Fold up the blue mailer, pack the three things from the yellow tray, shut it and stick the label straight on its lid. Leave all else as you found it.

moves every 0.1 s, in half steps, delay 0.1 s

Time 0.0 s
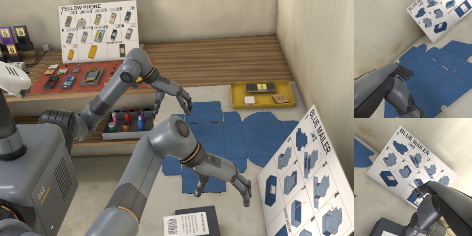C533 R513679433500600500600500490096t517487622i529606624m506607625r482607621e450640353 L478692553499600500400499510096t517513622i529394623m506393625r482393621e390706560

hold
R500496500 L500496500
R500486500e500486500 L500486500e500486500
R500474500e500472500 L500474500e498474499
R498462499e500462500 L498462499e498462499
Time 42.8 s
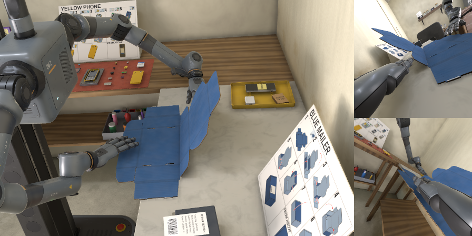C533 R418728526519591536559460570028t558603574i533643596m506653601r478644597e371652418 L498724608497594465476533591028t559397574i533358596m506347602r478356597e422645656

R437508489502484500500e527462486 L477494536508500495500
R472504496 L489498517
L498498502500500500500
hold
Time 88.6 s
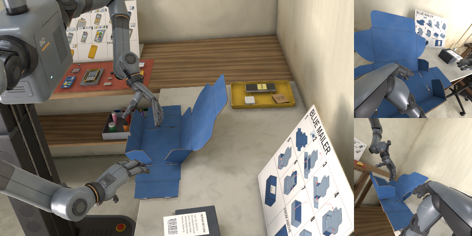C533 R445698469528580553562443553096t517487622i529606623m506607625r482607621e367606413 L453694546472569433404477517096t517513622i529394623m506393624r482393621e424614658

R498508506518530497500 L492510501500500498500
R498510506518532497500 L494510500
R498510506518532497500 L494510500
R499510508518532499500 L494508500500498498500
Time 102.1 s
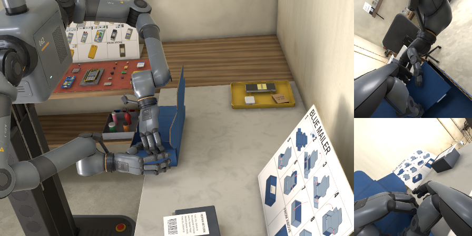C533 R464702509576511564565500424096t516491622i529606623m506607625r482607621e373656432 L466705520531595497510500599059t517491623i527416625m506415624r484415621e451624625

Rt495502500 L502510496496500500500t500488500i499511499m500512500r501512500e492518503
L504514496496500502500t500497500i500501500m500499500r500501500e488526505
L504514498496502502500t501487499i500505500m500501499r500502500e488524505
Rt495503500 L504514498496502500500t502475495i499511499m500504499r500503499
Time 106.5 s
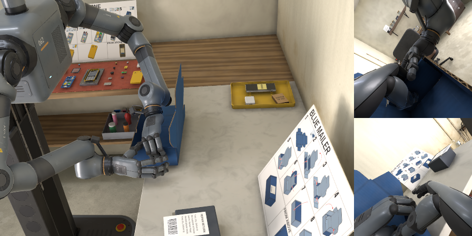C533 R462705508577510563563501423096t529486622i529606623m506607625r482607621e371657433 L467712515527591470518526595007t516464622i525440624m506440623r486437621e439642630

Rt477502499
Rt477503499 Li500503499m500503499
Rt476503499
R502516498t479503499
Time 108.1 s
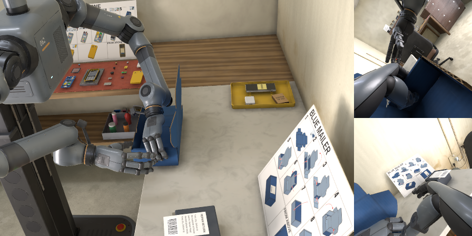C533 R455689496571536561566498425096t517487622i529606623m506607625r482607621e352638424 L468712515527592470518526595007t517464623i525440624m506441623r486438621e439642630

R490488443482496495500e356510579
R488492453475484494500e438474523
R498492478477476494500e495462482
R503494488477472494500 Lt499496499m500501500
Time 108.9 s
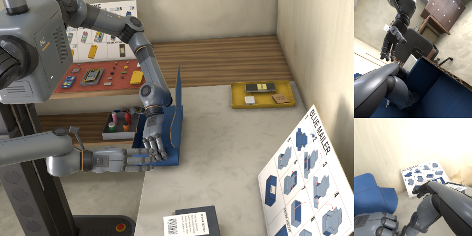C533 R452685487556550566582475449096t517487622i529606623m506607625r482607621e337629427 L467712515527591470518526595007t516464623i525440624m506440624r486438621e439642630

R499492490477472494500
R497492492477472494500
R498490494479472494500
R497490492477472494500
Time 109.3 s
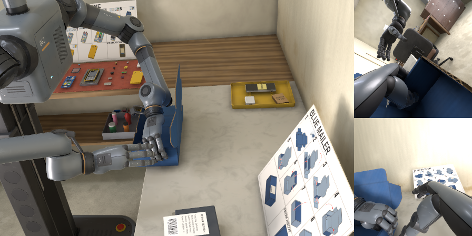C533 R451684485544559568589464473096t517487622i529606623m506607625r482607621e338623424 L467712515527591470518526595007t516464623i525440624m506440624r486438621e439642630

R497490492477472494500
R497490492477472494500
R497490492477472494500
R497490492477472494500e500512504
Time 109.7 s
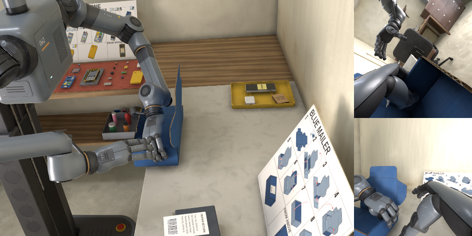C533 R450682483533569565590457499096t517487622i529606623m506607625r482607621e335625426 L467712515527591470518526595007t516464623i525440624m506440624r486438621e439642630

R497492492477472494500e508506497
R498492494477472494500e512502493
R498490494477472494500e515498491
R498490494477472494500e519496489
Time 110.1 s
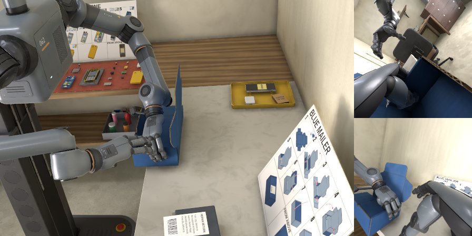C533 R449681481523578558586455526096t517487622i529606623m506607625r482607621e336627426 L467712515527591470518526595007t516464623i525440624m506440624r486438621e439642630

R496492494477472494500e521492486
R496490494477472494500e523488484
R498492496484478495500e517492489
Re510496495
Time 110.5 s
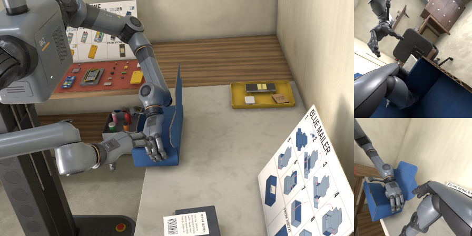C533 R448679479515586548575458551096t517487622i529606623m506607625r482607621e341625423 L467712515527591470518526595007t516464623i525440624m506440624r486438621e439642630

hold
hold
hold
R500500500
Lt499497499i500502500
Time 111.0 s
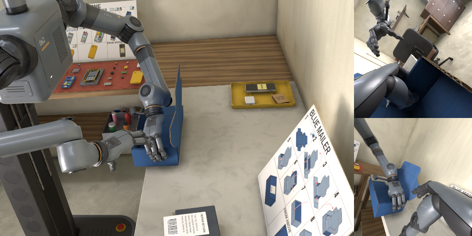C533 R448678479514587546573459555096t517487622i529606623m506607625r482607621e342625423 L467712515527591470518526595007t516464623i525440624m506440624r486438621e439642630

L502500500500498500500t500499500i500501500m500501500
L506500500t500501500i500499500m500499500r500499500
L508498501500496500500t500502500m500498500r500498500
L508498501500496500500t500502500i500498500m500498500r500497500
L508498501500496500500t500503500i500497500m500497500r500497500
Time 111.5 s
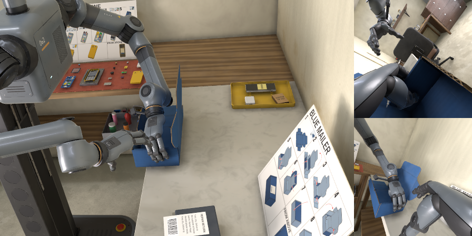C533 R448678479514587546573459555096t517487622i529606623m506607625r482607621e342625423 L468712515527591470516526595010t516466623i525439624m506439624r486437621e440641630

L506494500502496500500t500507500i501494500m500494500r499494500
L500468500508496499500t501511500i501490500m500490500r499491500e543436491
L492442501512496499500i501493500r499494500e559396485
L490428501516496501500t501506500i500496500e545404489
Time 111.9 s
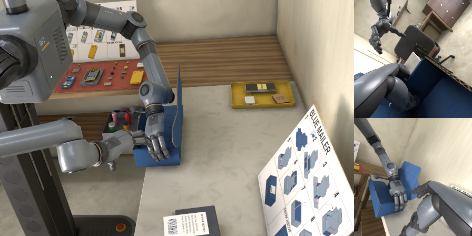C533 R448678479514587546573459555096t517487622i529606623m506607625r482607621e342625423 L469709515529592473514524596024t516473623i525432624m506432624r485431621e444635629

L492422501518496501500
L490436527514492501500i500499500
L487460565508492505500
L483478588507492510500e465460569
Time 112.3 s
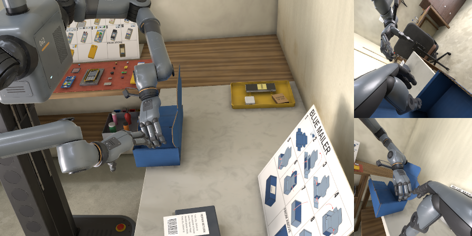C533 R448679479514587547573459555096t517487622i529606623m506607625r482607621e342625423 L468694517530594484510514599034t517478623i526428624m506428624r485428621e450619630

L483482592505492510500e459456567
L485482591505492510500e451458566
L485482587505492510500e443464565
R502502506496496500500 L481488588503492508500e433468565
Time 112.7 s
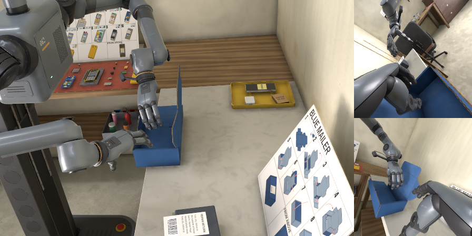C533 R448678479514587547573459555096t517487622i529606623m506607625r482607621e342625423 L464689537524596489502510599034t517478623i526428624m506428624r485428621e441610645

R507506519494490502500 L477496590500492506500e424472562
R515510533492484503500 L475502590496492502500
R519512539488482503500 L473508588494492502500
R519512541488480503500 L472510584494490502500
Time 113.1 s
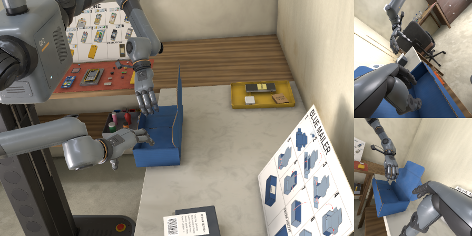C533 R450680483510589544569462561096t517487622i529606623m506607625r482607621e348624419 L459688556521597491496510599034t517478623i526428624m506428624r485428621e424604658

R515512539488480503500 L472510580494490500500
R515512533490482503500 L474510574494492500500
R512510529490486503500 L477510568494494500500
R512508529492486503500 L481508562496494500500
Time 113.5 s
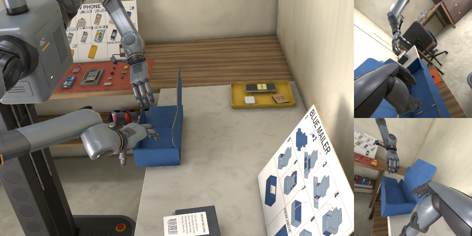C533 R453683492501593536559470575096t517487622i529606623m506607625r482607621e366623415 L452690576521597488489515598034t517478623i526428624m506428624r485428621e399598667

R512508527492486501500 L484508555496492498500
R512506523492488501500 L486508549496494498500
R510506521494490500500 L484510547498494500500
R510506521494490500500 L483508545498494500500
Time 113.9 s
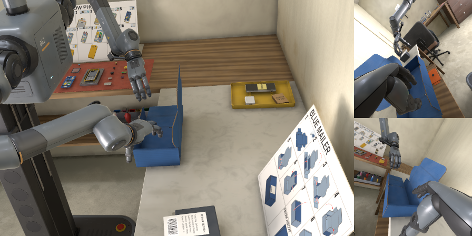C533 R455685496497595531553476581096t517487622i529606623m506607625r482607621e372626416 L449691587521597486485518597034t517478623i526428624m506428624r485428621e392592667

R512508525492488503500 L478512556498494500500e501444482
R515512535490484503500 L478512574496492500500
R512510531492486503500 L483508565496492500500
R505502516496492500500 L490504533
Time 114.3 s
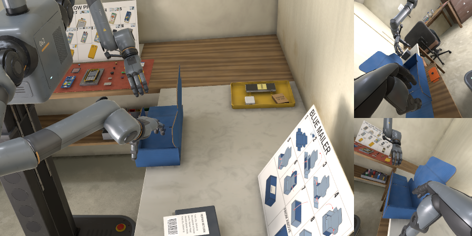C533 R458687503492597524543482588096t517487622i529606623m506607625r482607621e383633418 L443693602521596484480520596034t517478623i526428624m506428624r485428621e392577663

hold
hold
R500500498
hold
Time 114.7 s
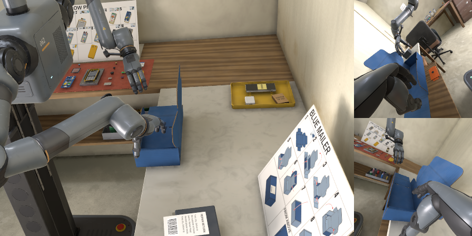C533 R458687504491597522541483589096t517487622i529606623m506607625r482607621e384634419 L443693604521596484479521596034t517478623i526428624m506428624r485428621e392577662

Li500499500
Lt517493501i501488501m500494502r500498501
Lt542473492i503468497m500478505r499488502
Lt550453476i505448485m500447496r497467500
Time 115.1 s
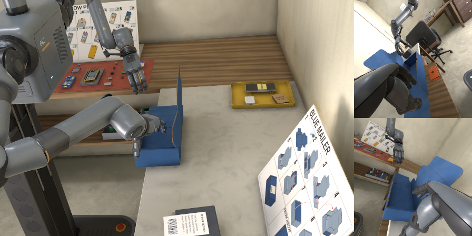C533 R459687504491597523542483589096t517487622i529606623m506607625r482607621e384634419 L443693604521596484479521596036t522477624i526424625m506426625r485427621e392577663

Lt532440461i505451478m500434480r494441483
Lt499444459i504468480m500449475r495449480
Li502486489r497471483
Lt489486490m500492492
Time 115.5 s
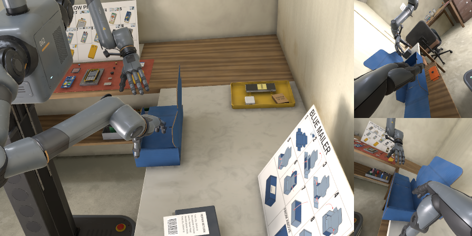C533 R459687504491597523542483589096t517487622i529606623m506607625r482607621e384634419 L443693603521596484479521596036t573414586i532366605m506357611r480370610e392577663

Lt496499502i500503503m500509507r500501500
Lt495508511i498513511m500558522r503532516
Lt487515516i498518514m500600497r508582506
Lt478519514i498521513m500590454r508593464
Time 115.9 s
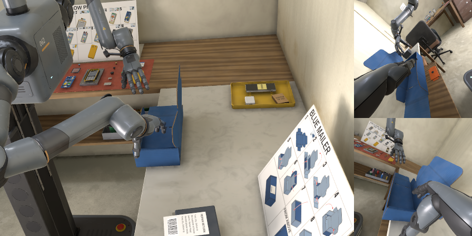C533 R459687504491597523542483589096t517487622i529606623m506607625r482607621e384634419 L443693604521596484479520596017t560402580i532367606m506370618r480371610e392577663

Lt481515508m500547441r504560441
Lt487506501i499508504r501518457
Lt495504501i500504502
Lt498502500m500500496r500499494
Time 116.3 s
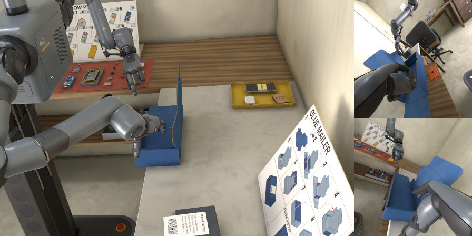C533 R459687504491597523542483589096t517487622i529606623m506607625r482607621e384634419 L443693604521596484479521596000t538420593i530388619m506460568r487463566e392577663

R503502508498500500500
R509508543492496497500 Lt499501501r500499497
R516512579483492493500
R517514597481490489500
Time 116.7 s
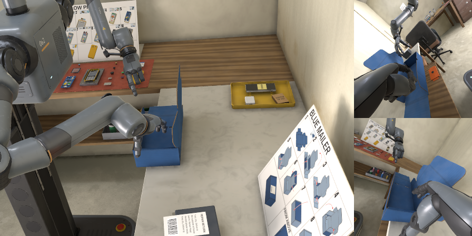C533 R459688507492598520540485590096t517487622i529606623m506607625r482607621e387636420 L443693603521596484479520596000t535422594i530390620m506460564r487462560e392577662

R518514599479488490500
R517516595481488489500
R512524583483490491500
R504554552490490495500
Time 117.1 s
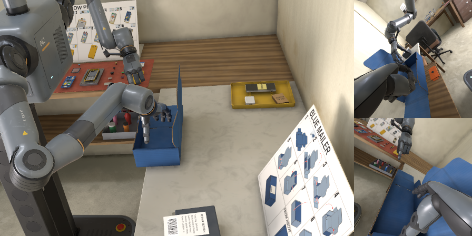C533 R464692528498600504532497595096t517487622i529606623m506607625r482607621e404647432 L443693604521596484479520596000t535423595i530390620m506460564r487462560e392577662

R498578522498492496500 L496504500500498498500
R496578504 L486522501499494490500
R498560500 L476536502499490486500
R500536500500502500500 L476532504501490488500e502518506
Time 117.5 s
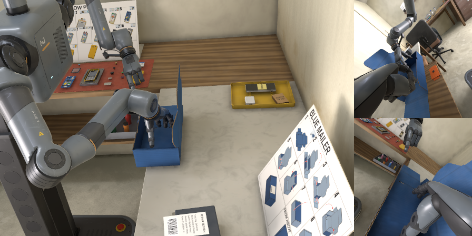C533 R464706535500600500527500596096t517487622i529606623m506607625r482607621e407654440 L442696604525596484478521595000t535423595i530390620m506460564r487462560e391578663

R502518500 L482524503501494492500e512506501
R502510502500502500500 L486520501500496494500e508508503
R502510500502502500500 L488518501500494494500e500512506
R502510498502504500500 L488516501502494494500
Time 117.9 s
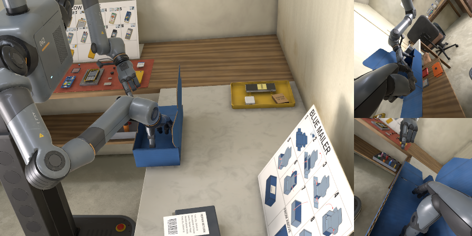C533 R464711535500600500528500596096t517487622i529606623m506607625r482607621e406656441 L438702604532594485474524594000t535423595i530390620m506460564r487462560e392582664

R500510498 L488516501502494494500
R500518500 L490512503502496494500
R502532502
R502530500 L500502500
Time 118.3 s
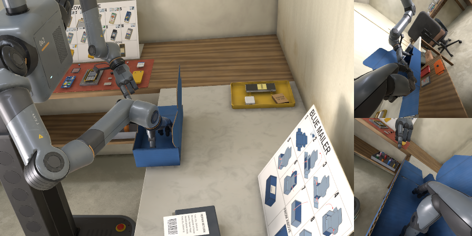C533 R465715535500600500529500596096t517487622i529606623m506607625r482607621e405657442 L435705605537592488472524593000t535423595i530390620m506460564r487462560e391585666

R500516500
L500500500
hold
hold
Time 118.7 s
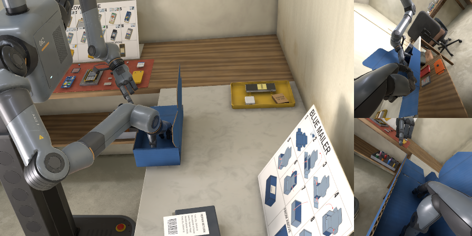C533 R465718535501600501529498596096t517487622i529606623m506608624r482607621e405658443 L435705605537592488472524593000t535423595i530390620m506460564r487462560e391585666

hold
hold
L502506498
L509536485
Rm500498501 L518562477498500500500
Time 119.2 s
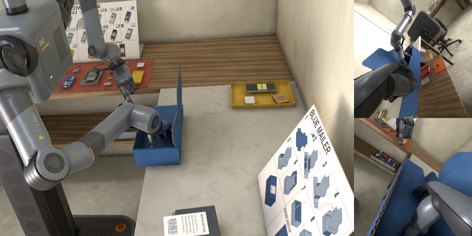C533 R465718535501600502529498596096t517487622i529606623m506608624r482607621e405658442 L435706605537592488472524593000t535423595i530390620m506460564r487462560e391586666

L537548485498502500500
L552518500498504502500
L562502503499508508500
Rm500498501 L566500501497512512500
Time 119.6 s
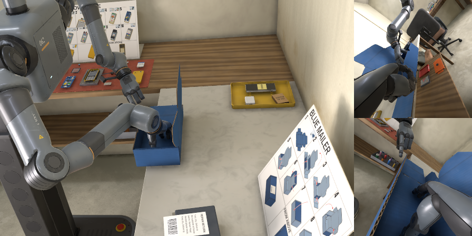C533 R465718536501600501529498596096t517487622i529606623m506608624r482607621e405658442 L444715602536592485473525593000t535423595i530390620m506460564r487462560e389603669

L562498493499514516500
Rm500497501 L555498484500516520500
R500506498496500502500 L548496476502518522500e567514487
L540496471504518528500e575510482
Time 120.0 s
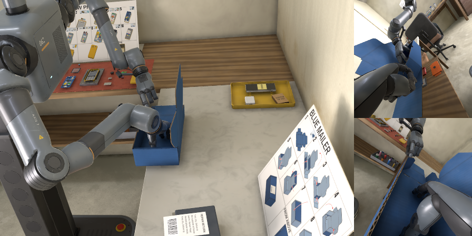C533 R465718536501600501530498596096t517487622i529606623m506608625r482607621e405658442 L455715601524595482479523595000t535423595i530390621m506460564r487462560e398606668

Rm500497501 L532496470504516532500
R498506496 L528496468504516532500
L521496460506518530500
L516496451510520527500
